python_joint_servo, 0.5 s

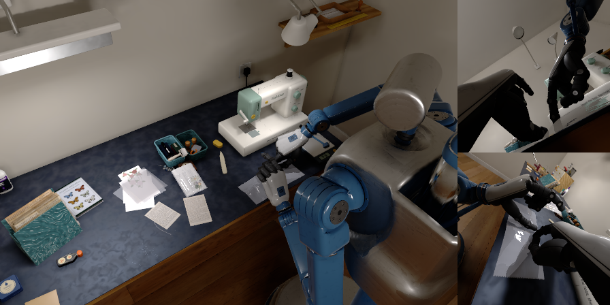R joints 71 55 -105 116 68 -29 -6, 561 -131 8, 3 4 -100, 34 94 5, 0, tips 46 110 134, 41 157 172, 8 57 91, -14 53 84, -31 54 77. L joints -20 1 -27 101 19 41 -31, 571 -5 76, 98 -12 -15, -15 1 -99, 68, tips 21 -6 177, 21 -127 178, 9 -62 106, -14 -57 94, -30 -55 84. Torso joints 380. Camera -285 831 1328, 57 -42 -70, -57 -82 3
right.servo_j([1.234, 0.959, -1.827, 2.021, 1.193, -0.498, -0.097])
right.gripper.move(0.000)
right.move_thumb(0.046, 0.110, 0.134)
right.move_index(0.041, 0.157, 0.172)
right.move_middle(0.008, 0.057, 0.091)
right.move_ring(-0.014, 0.053, 0.084)
right.move_little(-0.031, 0.054, 0.077)
left.servo_j([-0.357, 0.010, -0.468, 1.771, 0.326, 0.707, -0.539])
left.gripper.move(0.068)
left.move_thumb(0.021, -0.006, 0.177)
left.move_index(0.021, -0.127, 0.178)
left.move_middle(0.009, -0.062, 0.106)
left.move_ring(-0.014, -0.057, 0.094)
left.move_little(-0.030, -0.055, 0.084)
torso.move(0.380)

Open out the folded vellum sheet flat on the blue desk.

right.servo_j([1.235, 0.955, -1.828, 2.020, 1.182, -0.516, -0.085])
right.move_thumb(0.047, 0.111, 0.134)
right.move_index(0.040, 0.151, 0.174)
right.move_ring(-0.014, 0.054, 0.083)
left.servo_j([-0.354, 0.009, -0.470, 1.760, 0.327, 0.721, -0.535])
left.gripper.move(0.076)
left.move_thumb(0.023, 0.002, 0.176)
left.move_ring(-0.014, -0.057, 0.093)
